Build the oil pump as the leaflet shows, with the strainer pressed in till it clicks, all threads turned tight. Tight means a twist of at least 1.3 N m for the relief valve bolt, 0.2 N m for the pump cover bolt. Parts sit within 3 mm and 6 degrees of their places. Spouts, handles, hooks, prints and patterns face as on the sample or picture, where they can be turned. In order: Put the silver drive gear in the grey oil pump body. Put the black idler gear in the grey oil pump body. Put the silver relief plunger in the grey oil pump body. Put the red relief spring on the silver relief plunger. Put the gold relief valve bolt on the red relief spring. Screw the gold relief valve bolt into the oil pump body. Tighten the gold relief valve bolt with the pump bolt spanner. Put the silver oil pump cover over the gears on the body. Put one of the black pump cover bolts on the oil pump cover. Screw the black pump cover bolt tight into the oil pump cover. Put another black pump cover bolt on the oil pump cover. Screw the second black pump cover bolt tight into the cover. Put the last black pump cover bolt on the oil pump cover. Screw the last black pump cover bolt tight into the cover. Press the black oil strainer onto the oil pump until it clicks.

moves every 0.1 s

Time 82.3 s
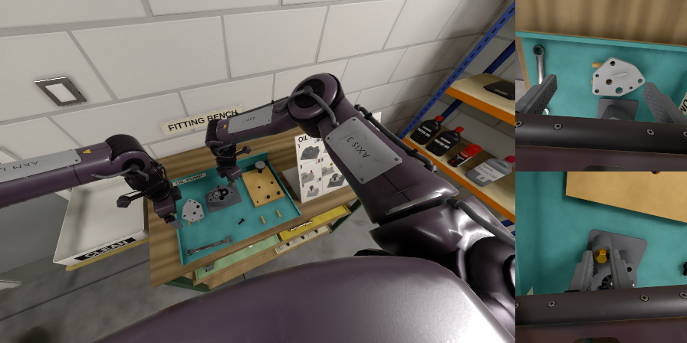C552 R473656353500600500572500430020e531546322 L431643313500600500460500592110e387545261

R502499499500470500500
hold
R501500499500499500500
R501500499500500500480
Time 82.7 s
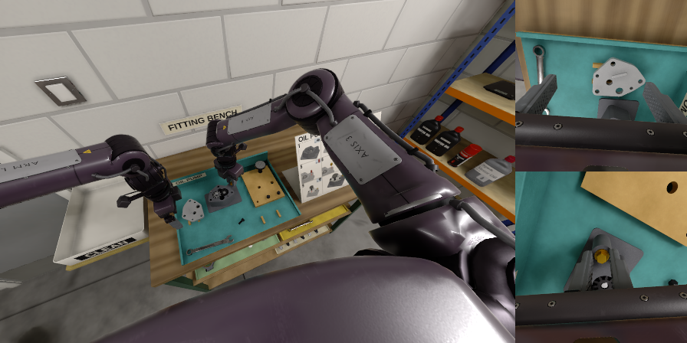C552 R473656353500600500583500444020e529544321 L431643313500600500460500592110e387545261

hold
hold
hold
hold
hold
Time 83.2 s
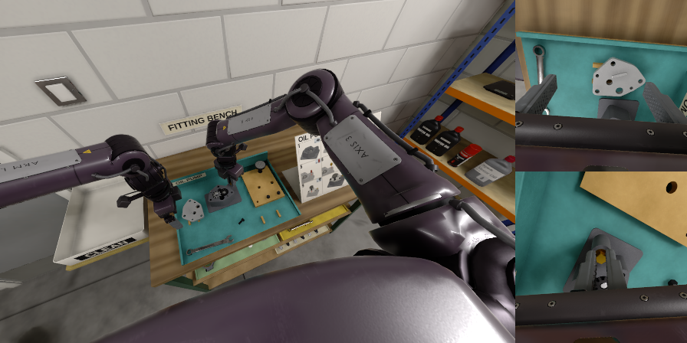C552 R474656353500600500583500444011e529544322 L431643313500600500460500592110e387545261

R501499499500504500500
R501499499500522500500
R501499499500541501500
R501499499500549501500
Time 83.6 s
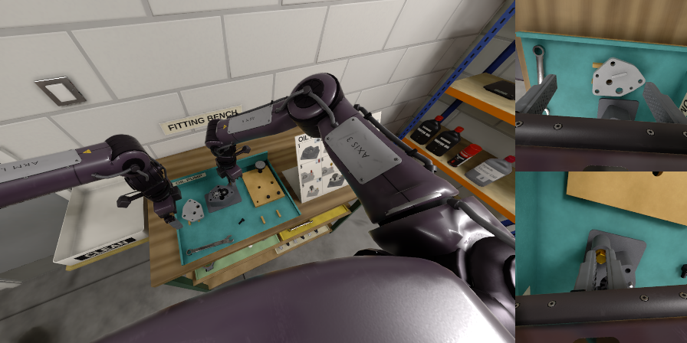C553 R474656353500600500560500420011e531547322 L431643313500600500460500592110e387545261

R501499499500550500500
R501499499500550500500
R501499499500550501500
R501499499501550501500
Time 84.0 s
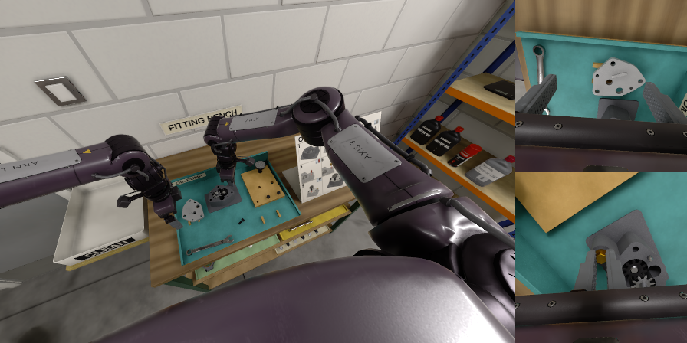C553 R474656353500600500486500401011e534553323 L431643313500600500460500592110e387545261

R501499499500550500500
R501499499500551501500
R501499499501551501500
R501499499500550500500
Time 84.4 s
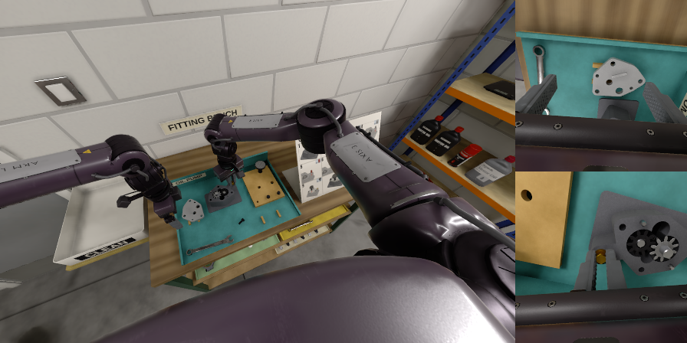C553 R474656353500600500420500439011e536559323 L431643313500600500460500592110e387545261

R501499499500550500500e499506498
R501499499501550500500
R501499499501550500500e497502499
R501499500500551500500e496497498
